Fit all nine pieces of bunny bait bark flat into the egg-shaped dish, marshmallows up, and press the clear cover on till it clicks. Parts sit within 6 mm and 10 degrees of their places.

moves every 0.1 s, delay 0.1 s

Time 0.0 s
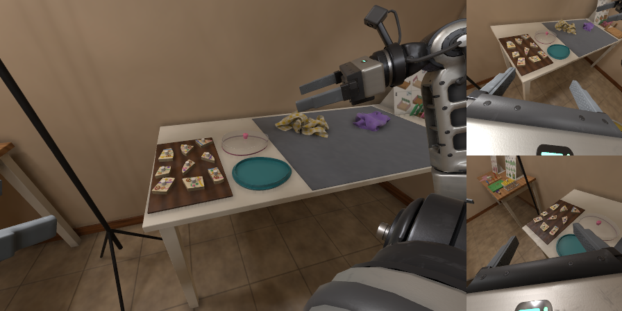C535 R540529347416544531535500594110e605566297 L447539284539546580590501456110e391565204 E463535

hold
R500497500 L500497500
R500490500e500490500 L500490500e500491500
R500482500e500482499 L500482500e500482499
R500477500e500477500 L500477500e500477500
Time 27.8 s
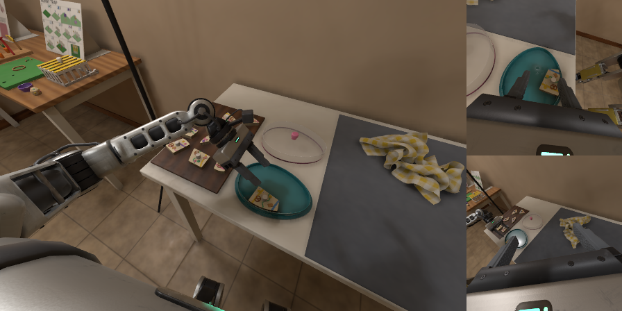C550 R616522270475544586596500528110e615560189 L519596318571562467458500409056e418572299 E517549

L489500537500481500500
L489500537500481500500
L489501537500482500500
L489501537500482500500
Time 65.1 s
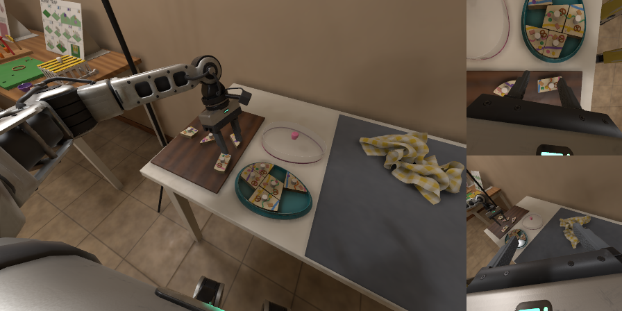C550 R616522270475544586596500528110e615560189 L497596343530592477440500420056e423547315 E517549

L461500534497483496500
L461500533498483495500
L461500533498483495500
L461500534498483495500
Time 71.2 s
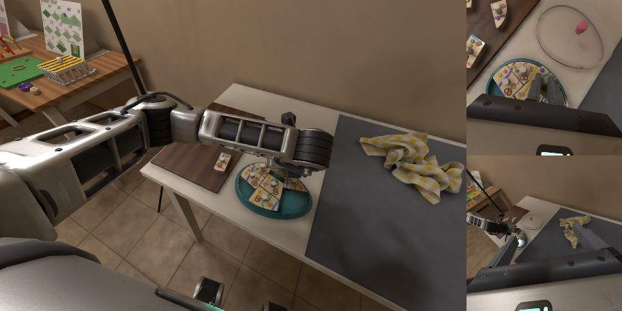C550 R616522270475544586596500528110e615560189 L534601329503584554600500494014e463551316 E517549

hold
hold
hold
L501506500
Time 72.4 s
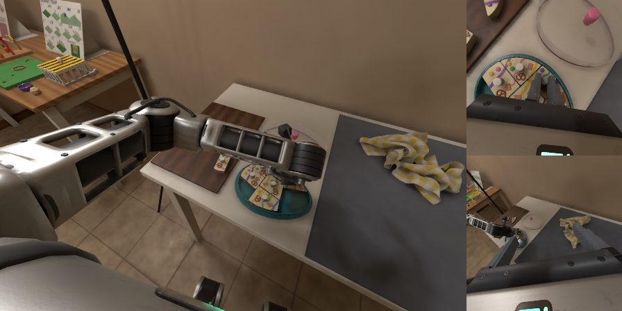C550 R616522270475544586596500528110e615560189 L535609330503584554600500495014e463554315 E517549

L500502500500500500515
L500501500500500500513
hold
hold
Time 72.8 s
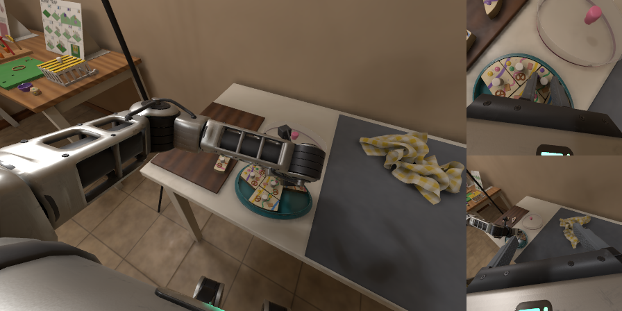C550 R616522270475544586596500528110e615560189 L535610330503584554600500495027e463554315 E517549

L500498500
L500488500
L498476502500499500529
L491470510498494500500
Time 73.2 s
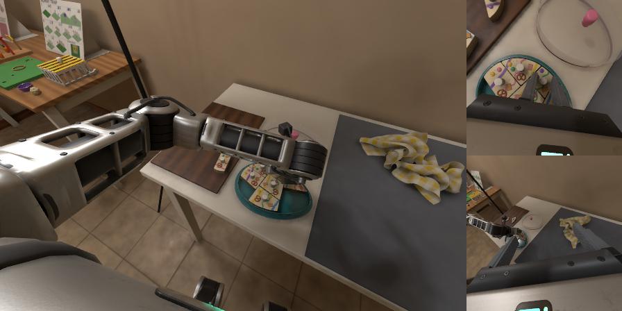C550 R616522270475544586596500528110e615560189 L535608330503584554600500495027e463553315 E517549

L484472518495488500500
L479482524494485500500
L477494526494483500500
L476499528494482499500
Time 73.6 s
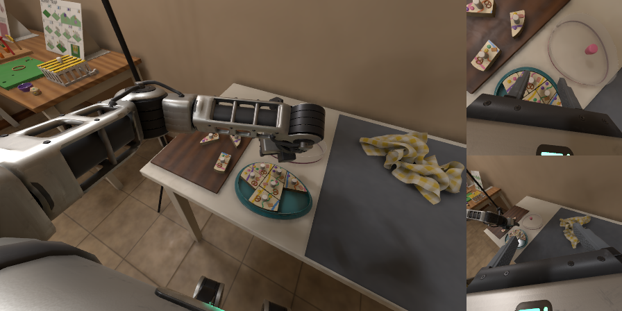C550 R616522270475544586596500528110e615560189 L527597338494588547599500513056e459548318 E517549

L476500528493483498500
L476500527494483498500
L477501527494483498500
L477501527494483497500
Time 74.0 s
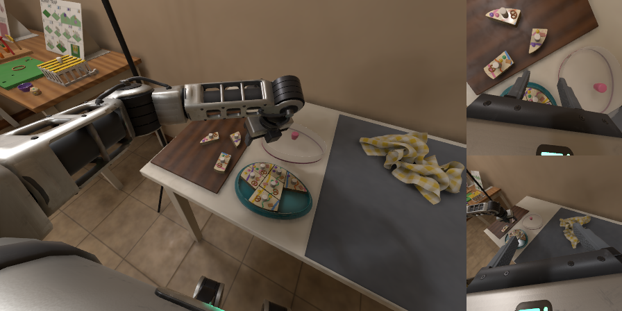C550 R616522270475544586596500528110e615560189 L518597349486592537593499536056e454548319 E517549

L476500527495482497500
L476500527495482497500
L478501526495483496500
L482509521496487497500
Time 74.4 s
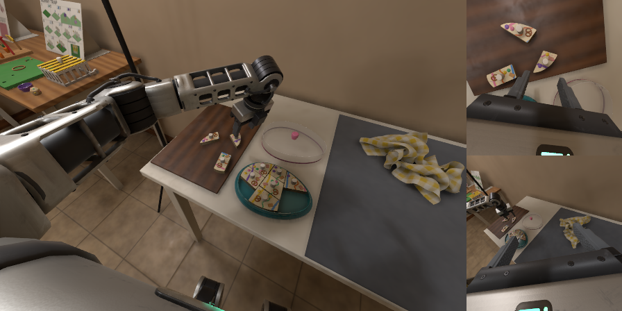C550 R616522270475544586596500528110e615560189 L506597362482596523578500562056e451547319 E517549

L487516515498491498500
L494516508499495499500
L498511502
L500507500
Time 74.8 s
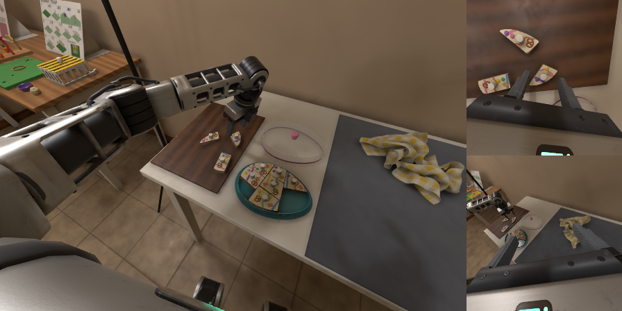C550 R616522270475544586596500528110e615560189 L502603367483597517570500571056e451548319 E517549

L500504500
L500503500
hold
L500501500
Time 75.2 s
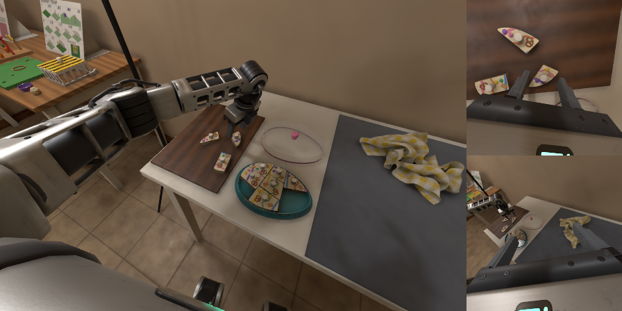C550 R616522270475544586596500528110e615560189 L502605367482597517570500571056e451549319 E517549

hold
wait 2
L501505499500500500476
L501510499
L501511500
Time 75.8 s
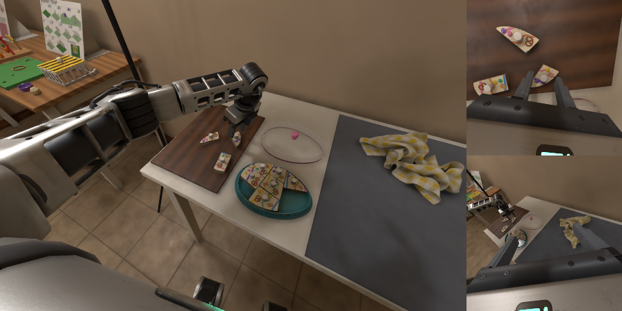C550 R616522270475544586596500528110e615560189 L502606367482597517570500571031e451549318 E517549

L501510500
L501507499
L500504500
hold
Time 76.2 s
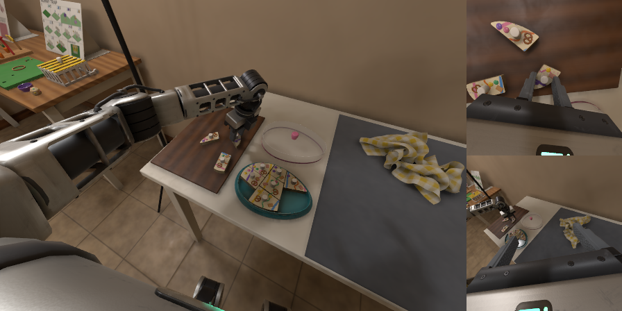C550 R616522270475544586596500528110e615560189 L502610367482597517570500571032e452551318 E517549

hold
L501500500500500500477
hold
hold
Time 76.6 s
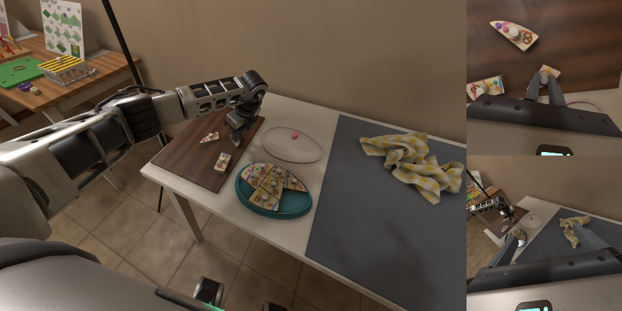C550 R616522270475544586596500528110e615560189 L502610367482597517570500571018e452551318 E517549

hold
L499498500
L499487500
L500475500500501500500
L501468496500506500500
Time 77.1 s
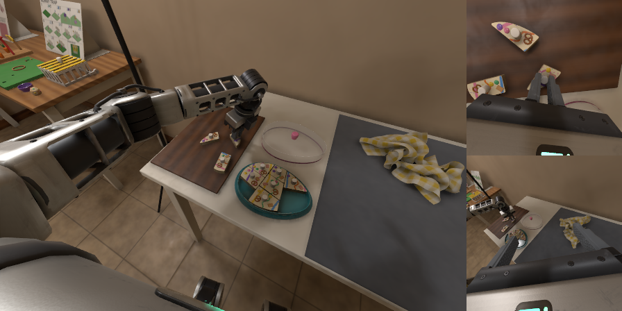C550 R616522270475544586596500528110e615560189 L502608367482597517570500571014e452550318 E517549

L501468492500512500500
L501477490500516500500
L502489488500518500500
L502496488500519500500
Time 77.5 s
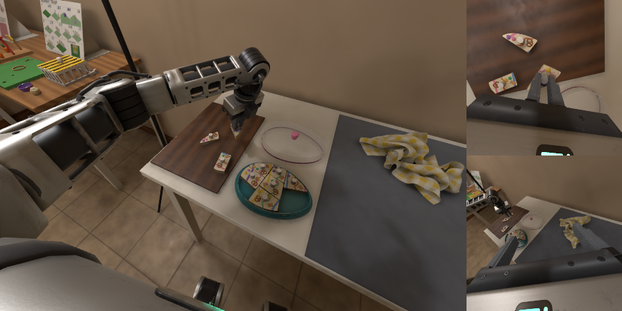C550 R616522270475544586596500528110e615560189 L503595364486597520581500559014e447546320 E517549

L501499488499519500500
L502501488499519500500
L502501488500519500500
L502500488500519500500
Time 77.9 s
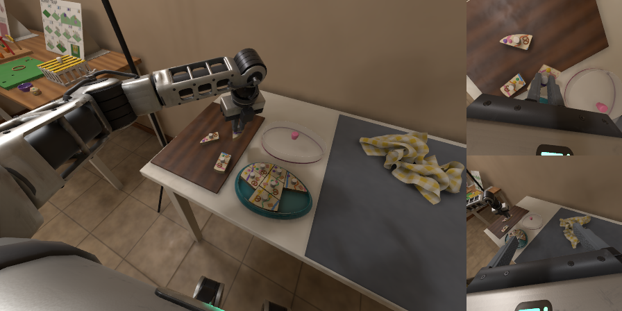C550 R616522270475544586596500528110e615560189 L504594359492597523594500533014e441546319 E517549

L502500488500519500500
L501500488500519500500
L502500488500519500500
L502500488500518500500
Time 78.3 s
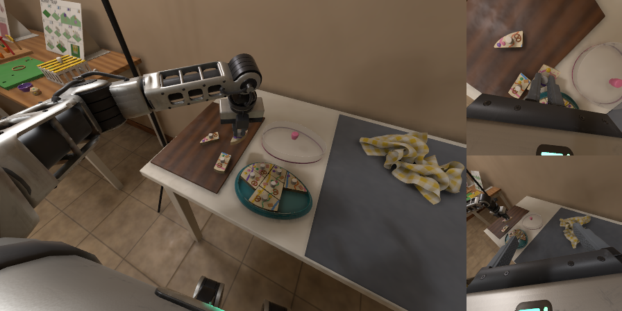C550 R616522270475544586596500528110e615560189 L504594354499597525600500504014e436546319 E517549

L502500488499518500500
L501500488499519500500
L501500487500519500500
L502500487500519500500
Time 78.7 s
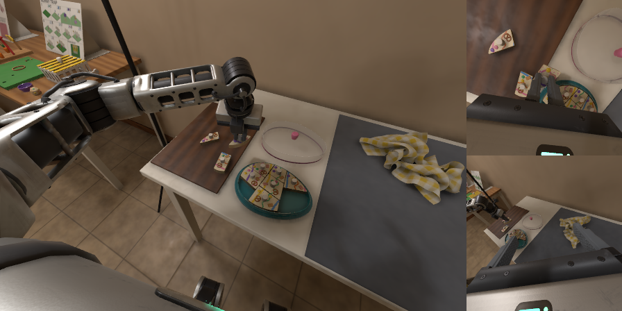C550 R616522270475544586596500528110e615560189 L505594348506597524597500476014e432546318 E517549

L502500488500519500500
L502500488500519500500
L502500488500519500500
L502500488500518500500
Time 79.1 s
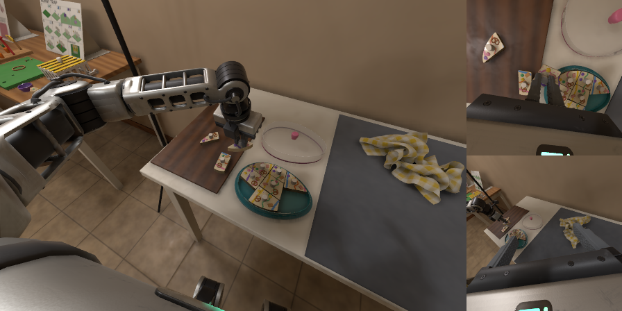C550 R616522270475544586596500528110e615560189 L506594343513597521586500449014e428546317 E517549

L501500488500518500500
L501500488500519500500
L502500488499519500500
L502500488499519500500
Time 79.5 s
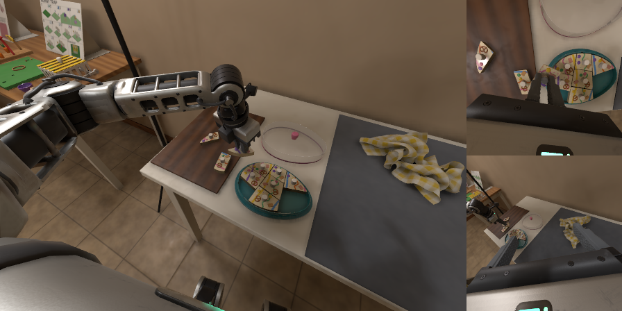C550 R616522270475544586596500528110e615560189 L506594338518597517568500427014e425545316 E517549

L502500487500519500500
L502500487500519500500
L501500488500519500500
L501500488500519500500e497496500
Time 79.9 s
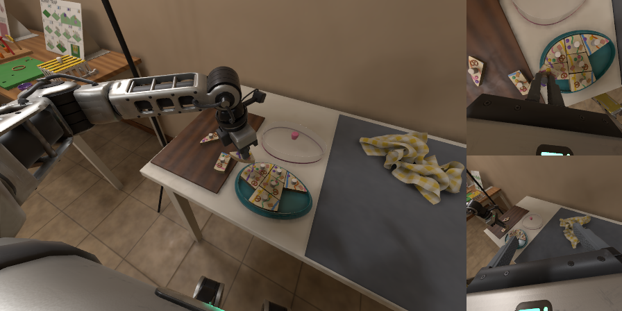C550 R616522270475544586596500528110e615560189 L507594332522597511544500410014e424545316 E517549

L502500488500518500500
L502500488500518500500
L501500487500519500500
L501500488500519500500
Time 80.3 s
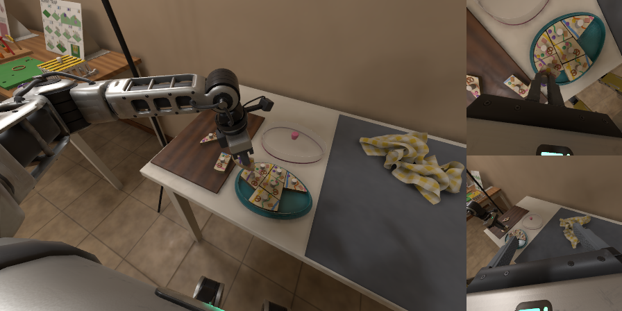C550 R616522270475544586596500528110e615560189 L508594327524597505520500402014e423544316 E517549

L501500488500519500500
L502500488500519500500
L502500487499519500500
L502500487499519500500
